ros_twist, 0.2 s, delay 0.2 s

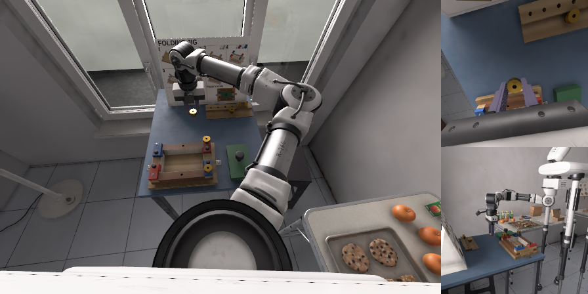R 766 127 131, 2 0 -100, 10 -99 0, 29. Base. Head 1 55. Camera 242 2 620, 58 1 -82, 2 -100 0

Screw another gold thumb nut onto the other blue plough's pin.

twist: {linear: {x: -0.184, y: 0.186, z: -0.001}, angular: {x: -0.01, y: -0.02, z: 1.58}}
gripper: {position: 0.015}
cmd_vel: {linear: {x: 0.000, y: 0.000}, angular: {z: 0.00}}
head: {pan: 0.00, tilt: 0.00}
